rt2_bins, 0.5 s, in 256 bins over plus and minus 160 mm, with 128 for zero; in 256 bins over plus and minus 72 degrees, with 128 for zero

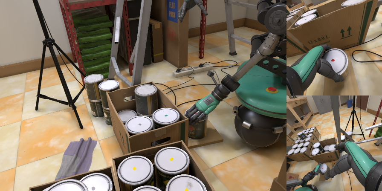R 465 -12 542, -33 68 -65, 93 37 -8, 96, tips 15 -12 123, 21 106 124, 4 106 125, -13 107 122, -28 104 102. L 380 225 126, 26 -22 -94, -63 -77 1, 96, tips 16 5 124, 20 -119 115, 6 -118 118, -14 -113 118, -28 -111 98. Camera 235 1125 791, 37 -77 -52, -92 -39 -8

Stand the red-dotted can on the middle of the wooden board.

0 128 128 128 128 128 128 0 128 128 128 128 128 128 128 128 128 128 128 128 128 128 128 128 129 128 128 128 128 0 127 148 119 129 122 124 127 123 125 129 118 121 127 121 121
